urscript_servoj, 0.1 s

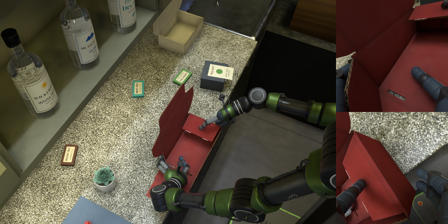R joints -2 -19 100 64 -42 87, 465 -121 62, 46 17 -87, -50 -76 -41, 85, tips 0 -53 145, 12 48 147, -12 49 147. L joints 9 16 43 58 -88 -38, 551 79 28, 55 -77 -33, -83 -45 -34, 65, tips 0 41 145, 12 -41 147, -12 -40 146. Torso joints 824. Base. Camera 253 672 1287, 27 -51 -82, -88 -47 0
servoj([-0.0319, -0.3275, 1.7391, 1.1254, -0.7256, 1.5105]) # right
rq_move(84) # right
set_thumb([0.000, -0.053, 0.145]) # right
set_index([0.012, 0.048, 0.147]) # right
set_middle([-0.012, 0.049, 0.147]) # right
servoj([0.1498, 0.2762, 0.7467, 1.0179, -1.5289, -0.6605]) # left
rq_move(124) # left
set_thumb([0.000, 0.041, 0.145]) # left
set_index([0.012, -0.041, 0.147]) # left
set_middle([-0.012, -0.040, 0.146]) # left
set_torso([0.824])
set_base([0.000, 0.000, 0.0000])

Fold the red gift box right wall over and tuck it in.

servoj([-0.0306, -0.2714, 1.7116, 1.0365, -0.8181, 1.4200]) # right
rq_move(105) # right
set_thumb([0.000, -0.046, 0.146]) # right
set_index([0.012, 0.044, 0.147]) # right
set_middle([-0.012, 0.045, 0.147]) # right
servoj([0.1444, 0.2697, 0.7468, 0.9966, -1.5082, -0.6663]) # left
rq_move(108) # left
set_thumb([0.000, 0.051, 0.145]) # left
set_index([0.012, -0.036, 0.147]) # left
set_middle([-0.012, -0.041, 0.146]) # left
set_base([0.000, 0.000, -0.0002])
